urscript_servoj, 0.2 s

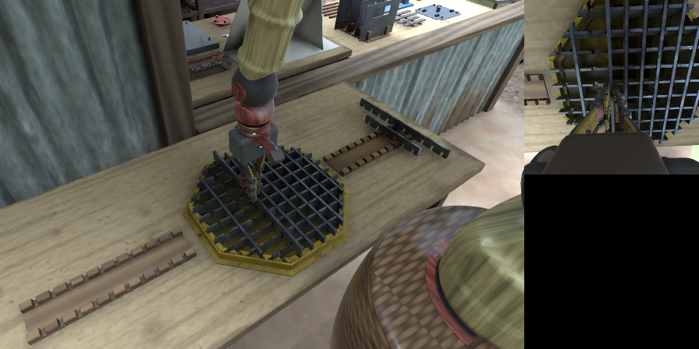R joints -12 26 33 105 -3 15 10, 500 97 74, 2 -1 -100, 9 -100 1, 5. Torso joints 382. Base. Camera 13 376 662, 61 -38 -69, -50 -86 3
servoj([-0.2108, 0.4464, 0.5712, 1.8297, -0.0570, 0.2688, 0.1745])
rq_move(244)
set_torso([0.382])
set_base([0.000, 0.000, 0.0000])

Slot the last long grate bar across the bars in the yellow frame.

servoj([-0.2121, 0.4515, 0.5758, 1.8275, -0.0585, 0.2599, 0.1779])
rq_move(255)
